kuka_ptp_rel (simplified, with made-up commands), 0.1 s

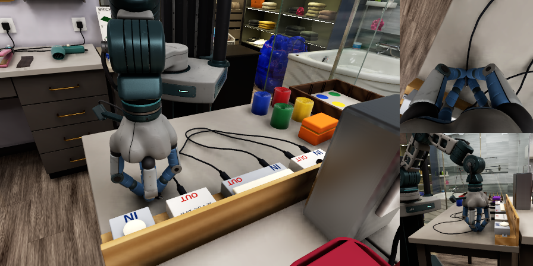R joints 10 -37 35 96 1 49 -95, 596 163 18, 0 -1 -100, -54 84 -1, 12, tips 0 -13 155, 13 0 155, 0 17 157, -17 0 157. Torso joints 576. Base. Camera 908 334 360, -83 -20 -53, -26 96 5

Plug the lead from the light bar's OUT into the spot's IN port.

GRIP(19.2)
SET_thumb({thumb_x 0.0, thumb_y -5.0, thumb_z 2.0})
SET_index({index_x 6.0, index_y 0.0, index_z 2.0})
SET_middle({middle_x 0.0, middle_y 6.0, middle_z 2.0})
SET_ring({ring_x -6.0, ring_y 0.0, ring_z 2.0})
